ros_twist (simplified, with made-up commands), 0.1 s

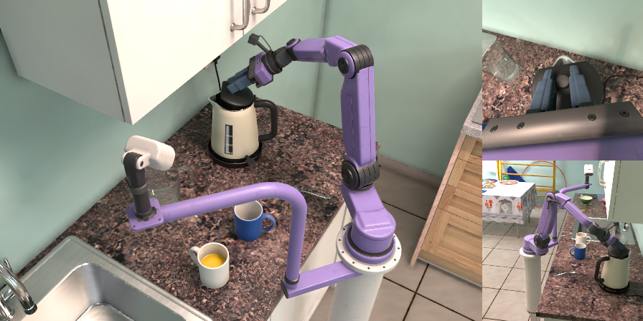R 535 186 1173, 31 76 -57, 93 -38 0, 24. Camera -636 565 2039, 68 -23 -69, -33 -94 -1

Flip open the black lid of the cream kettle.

twist: {linear: {x: -0.031, y: -0.069, z: 0.070}, angular: {x: 0.28, y: -0.14, z: 0.00}}
gripper: {position: 0.021}
